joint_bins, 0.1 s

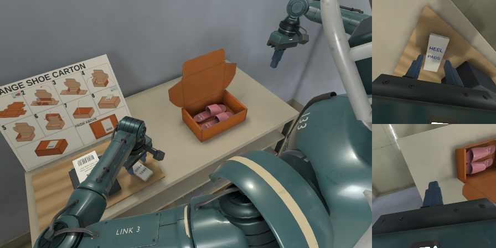R joints 86 58 -77 92 97 -94 35, 486 -300 196, 0 18 -98, 1 98 18, 0. L joints 58 63 -71 109 64 -82 69, 448 320 43, 16 8 -98, -41 91 1, 50. Torso joints 361. Base. Camera -15 362 696, 60 -31 -73, -50 -86 -4

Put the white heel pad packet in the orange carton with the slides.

128 128 128 128 128 128 128 0 127 127 127 127 127 129 128 108 128 128 128 128
